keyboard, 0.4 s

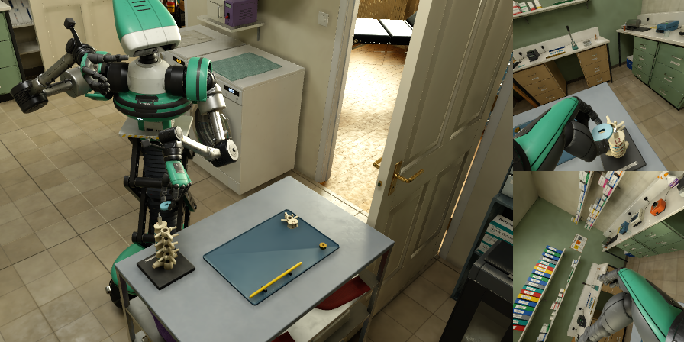R -375 489 1204, 94 -10 -32, -29 24 -93, 96, tips 15 -12 123, 21 106 124, 4 106 125, -13 107 122, -28 104 102. L -250 922 1158, -31 91 -26, -66 -1 75, 17, tips 14 -25 125, 16 -69 126, 6 -45 63, -10 -43 56, -22 -42 51. Base. Camera 1190, 3 56 83, 100 -5 0

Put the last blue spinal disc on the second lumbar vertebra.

L> a20 f6 s19 q1 x15 index -1 -1 -1
